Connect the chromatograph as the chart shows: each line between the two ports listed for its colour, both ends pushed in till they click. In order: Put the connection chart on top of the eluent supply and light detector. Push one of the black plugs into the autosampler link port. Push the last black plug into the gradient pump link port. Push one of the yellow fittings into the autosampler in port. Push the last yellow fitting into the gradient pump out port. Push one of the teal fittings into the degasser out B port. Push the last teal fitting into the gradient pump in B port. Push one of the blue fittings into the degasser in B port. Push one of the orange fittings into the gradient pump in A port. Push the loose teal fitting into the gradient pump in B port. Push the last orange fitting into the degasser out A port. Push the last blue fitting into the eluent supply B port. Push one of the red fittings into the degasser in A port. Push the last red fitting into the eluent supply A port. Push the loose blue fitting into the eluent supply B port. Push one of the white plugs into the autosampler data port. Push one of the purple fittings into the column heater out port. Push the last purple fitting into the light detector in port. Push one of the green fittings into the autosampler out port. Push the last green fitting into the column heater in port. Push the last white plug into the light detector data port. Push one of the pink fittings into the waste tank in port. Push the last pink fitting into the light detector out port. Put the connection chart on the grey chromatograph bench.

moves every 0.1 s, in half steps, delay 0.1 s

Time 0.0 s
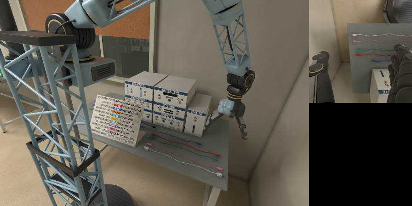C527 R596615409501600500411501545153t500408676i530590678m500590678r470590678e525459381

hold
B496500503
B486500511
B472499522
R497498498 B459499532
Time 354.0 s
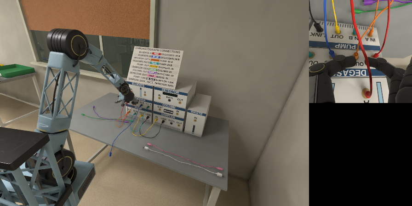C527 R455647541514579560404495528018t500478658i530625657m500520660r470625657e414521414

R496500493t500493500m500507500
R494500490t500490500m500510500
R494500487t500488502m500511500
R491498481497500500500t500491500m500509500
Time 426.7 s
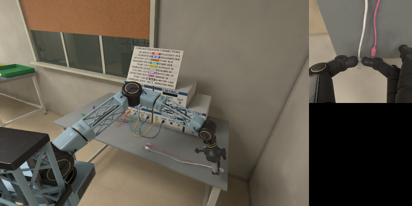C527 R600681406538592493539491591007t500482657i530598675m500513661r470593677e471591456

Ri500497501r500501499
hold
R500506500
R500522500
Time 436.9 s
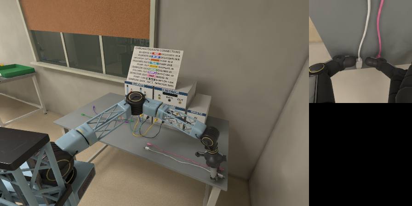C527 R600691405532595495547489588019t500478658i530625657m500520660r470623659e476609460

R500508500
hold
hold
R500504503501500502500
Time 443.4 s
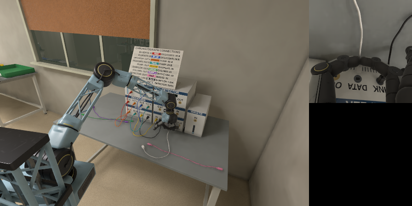C527 R536682499506598521404500527000t500487658i530610668m500508661r470614665e428567467

R505494509503500500500i500492505r500492505
R510486521t500508495i500492504r500492505
R511488525503500500500i500493504r500492505
R507498520i500494503r500492504
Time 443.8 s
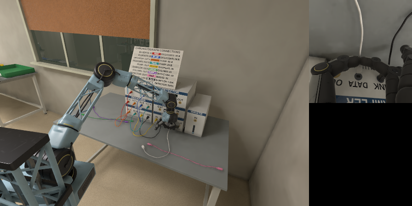C527 R538680502506597522404500527000t500487658i530600674m500508661r470605672e429567467

R505504514i500496502r500495502
R505504512i500497501r500496501
R501500510r500496502
R497498508
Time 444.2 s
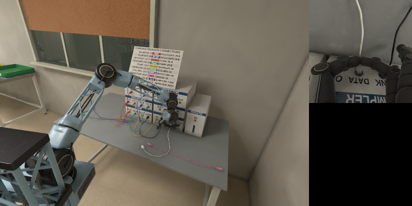C527 R539681505506597522404500527000t500487658i530595676m500508661r470597675e431569468

R494496508t500509495m500485491r500498501
R494496508t500510494m500483489
R495498507t500512493m500480487e491504505
R497498505t500513492m500479486
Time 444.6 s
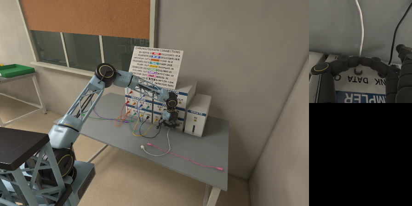C527 R538680506506597522404500527000t500487658i530594676m500508661r470594676e429569468

Rt500514491i500501500m500478485r500501499
Ri500502499m500477484r500502499
Rt500515490i500502499r500503499
R498498507t500516490m500476483
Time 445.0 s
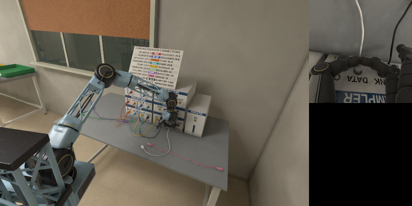C527 R538680506506597522404500527000t500486658i530596676m500507661r470596675e429569468

R499498511t500516489m500475482
R499498514
R500498516t500517489i500499500m500474481r500498501
R502498517
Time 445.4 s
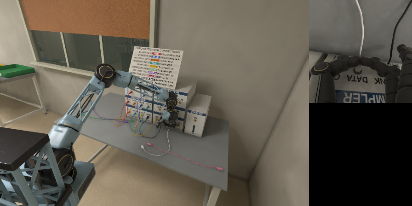C527 R538680507506597522404500528000t500486659i530596675m500507661r470597675e429570469

R503500519
R504498520
R506498522i500499501r500498500
R503500519
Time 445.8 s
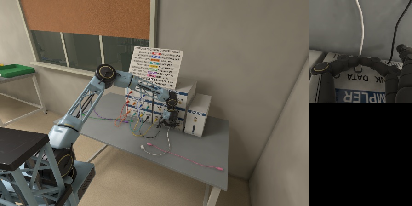C527 R539680508506597522404500528000t500487659i530595676m500507661r470595676e430571469

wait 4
R503500516
hold
R505498514
R505496514
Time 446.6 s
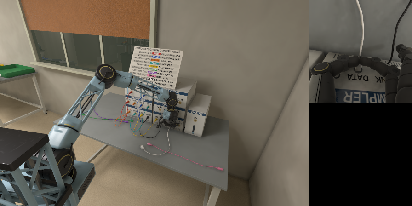C527 R539680508506597522404500528000t500487659i530595676m500507661r470594676e430570469

hold
R500498516
R500500516
R500502516
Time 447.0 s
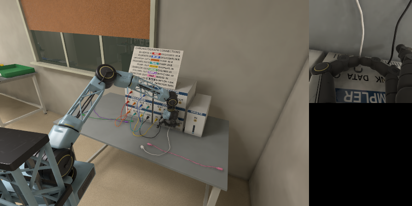C527 R539680508506597522404500528000t500487659i530595676m500507661r470594676e430570469

R503502513
R506502513
hold
R503500513
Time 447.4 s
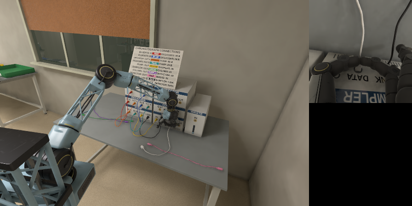C527 R539680508506597522404500528000t500487658i530595676m500508661r470594676e430570469

hold
hold
R506498513
R508498512
R508496512
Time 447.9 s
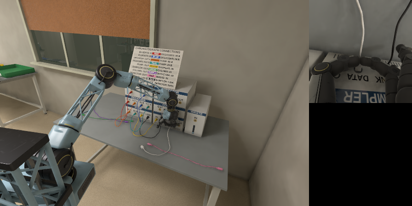C527 R539680508506597522404500528000t500487658i530595676m500508661r470594676e431570468

R508496512
R506496513
R502498514
R502500514
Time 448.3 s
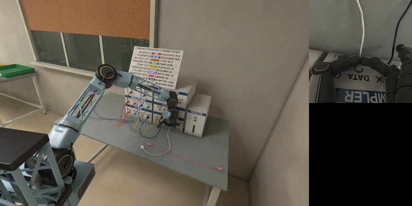C527 R539680508506597522404500527000t500487658i530595676m500508661r470594676e431570468

R502502514
R506502513
R508502512
R506500513e500510506
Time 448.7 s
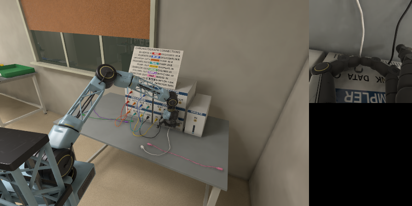C527 R539680508506597522404500528000t500487658i530595676m500508661r470594676e431570468

R503498513
hold
hold
Re509494495
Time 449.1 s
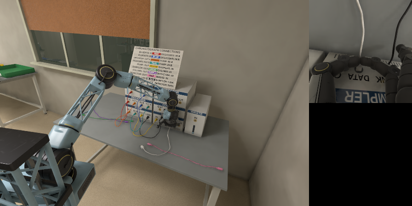C527 R539680508506597522404500528000t500487658i530595676m500508661r470594676e430571469

Re520478480
Re526468469
Re529466464
Re531470465
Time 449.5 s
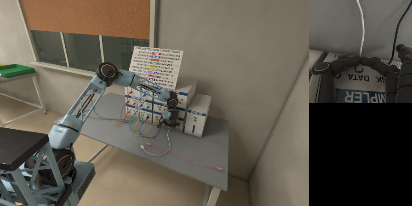C527 R539680508506597522404500527000t500487658i530595676m500508661r470594676e435565463

Re531472465
R503500513e531474465
Re531476465
Re532480467
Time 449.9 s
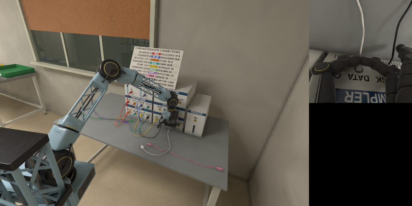C527 R539680508506597522404500528000t500487658i530595676m500508661r470594676e440559456

Re532482467
Re532484467
Re532486467
Rr500501500e529488469
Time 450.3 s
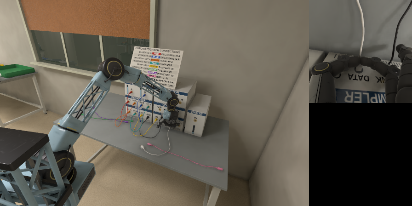C527 R539680508506597522404500528000t500487658i530595676m500508661r470594676e446554448

R501500507t500511492i500508496m500482487r500508497
R500500503501498502500t500500497i500519490m500498495r500519490
R500500503502498506500t500492500i500522486m500510499r500522487
R501500502504498510500t500491500i500520486m500512500r500519487
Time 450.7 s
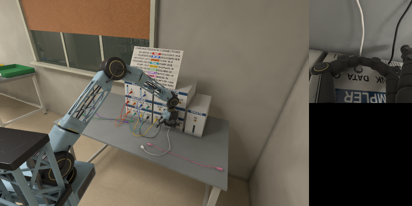C527 R539680508505597523404498527001t500485657i530613667m500509659r470611667e449553445

R501498502503498513500t500491501i500511491m500512501r500513489
R501496502503500513500t500493501i500510492m500505501
R497492497502500509500t500498500i500505496
R495488488501500504500
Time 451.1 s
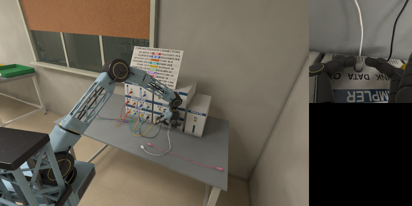C527 R539679508497597525404490527020t500477658i530623658m500520660r470624657e453554444

R491476481t500501500r500501500
R488468471t500501500i500501499
R477464456
R468466443
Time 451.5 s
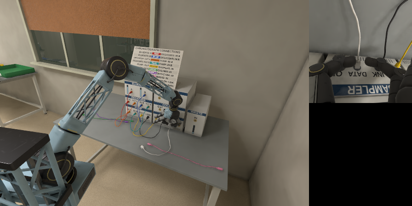C527 R536673502496597525404490527019t500478658i530624657m500520660r470625656e450548439

R457458423
R446448411
R431438412e435424429
R417434421e424428428
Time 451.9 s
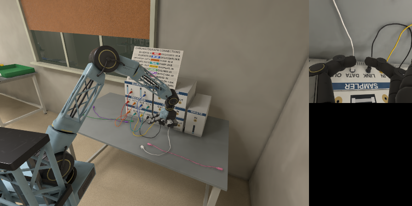C527 R525663485497597526404490527019t500478658i530625657m500520660r470625657e440533425

R408432434e418432425
R404432446
R398434459498498501500
R387438471498496501500
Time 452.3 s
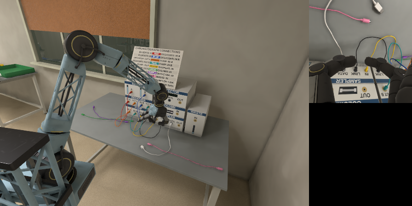C527 R505649473497596526404490526019t500478658i530625657m500520660r470625657e422519407

R378446488498494501500
R371456507498490501500
R367470524498488501500
R367482537500488503500
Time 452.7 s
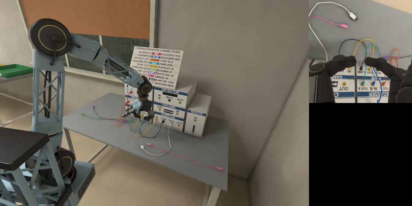C527 R478640473496596526403491520019t500478658i530625657m500520660r470625657e408512389

R368492549500488503500
R371498560500488500500
R374502563501486502500
R374504563501484502500
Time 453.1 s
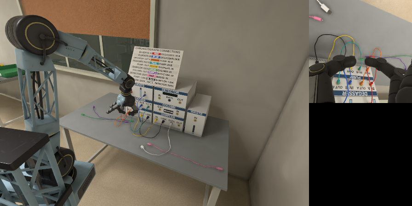C527 R451639484494596526401491512019t500478658i530625657m500520660r470625657e402511384

R375506564501484502500
R375506564503484500500
R375506564504484502500
R375506564504484502500
